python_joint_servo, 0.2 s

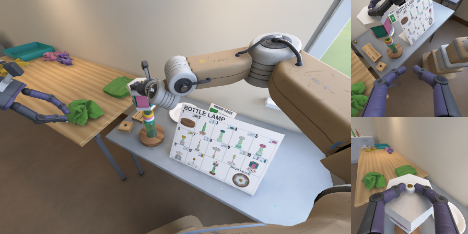R joints 98 15 -103 95 -43 -59 -127, 614 -68 376, 93 14 -33, 15 -99 -1, 17, tips 0 -16 145, 0 17 146. L joints 113 33 -102 67 -71 48 133, 483 184 397, -2 -62 -79, -100 5 -1, 13, tips 0 15 146, 0 -14 147. Torso joints 506. Base. Head -20 45. Camera 99 -27 678, 66 -24 -71, -34 -94 0
right.servo_j([1.715, 0.257, -1.789, 1.660, -0.753, -1.033, -2.224])
right.gripper.move(0.017)
right.move_thumb(0.000, -0.016, 0.145)
right.move_index(0.000, 0.017, 0.146)
left.servo_j([1.979, 0.569, -1.784, 1.168, -1.235, 0.835, 2.322])
left.gripper.move(0.013)
left.move_thumb(0.000, 0.015, 0.146)
left.move_index(0.000, -0.014, 0.147)
torso.move(0.506)
base.move(0.000, 0.000, 0.000)
head.move(-0.348, 0.784)

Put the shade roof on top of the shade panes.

right.servo_j([1.706, 0.257, -1.821, 1.662, -0.708, -1.044, -2.237])
right.gripper.move(0.002)
right.move_thumb(0.000, -0.005, 0.141)
right.move_index(0.000, 0.001, 0.140)
left.gripper.move(0.012)
head.move(-0.345, 0.784)
